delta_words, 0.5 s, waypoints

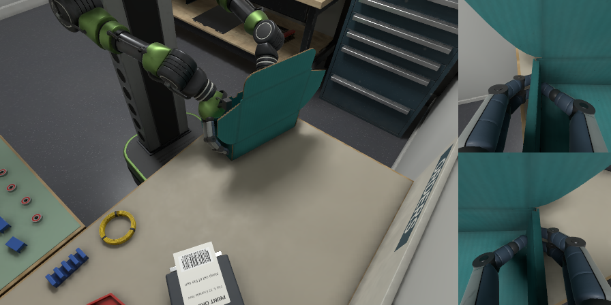R 4 599 491, 28 73 -62, -81 -17 -57, 9, tips 0 -19 143, 12 9 145, -12 7 145. L 195 593 622, 57 57 -59, -79 18 -58, 4, tips 0 16 142, 12 -6 147, -12 -3 146. Base. Camera 1447, 1 78 62, 100 -2 0

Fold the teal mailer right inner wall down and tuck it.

R left 2 near 2 tipnear 2 ccw 1 tipright 1 close 9t500515494i500479490m500481491 L left 2 down 8 away 1 tipnear 1 cw 1 tipright 1 close 4t500489496i500517491m500516492 B500500500
